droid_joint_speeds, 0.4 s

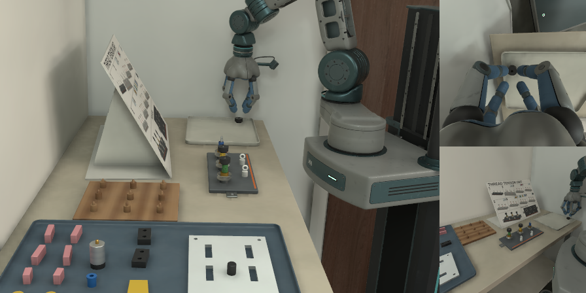R joints 106 -54 9 121 5 48 -81, 200 -430 60, -2 -6 -100, 90 43 -5, 31, tips 0 -25 158, 25 0 158, 0 25 157, -26 0 158. Torso joints 550. Base. Camera 873 1170 504, -34 -89 -32, -94 34 4

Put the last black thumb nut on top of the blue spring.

[-0.01, 0.02, 0.17, 0.07, -0.02, -0.23, 0.00, 0.81, 0.000, 0.000, 0.000, 0.000, 0.000, 0.000, 0.000, 0.000, 0.000, 0.000, 0.000, 0.000, 0.000, 0.000, 0.000, 0.000]
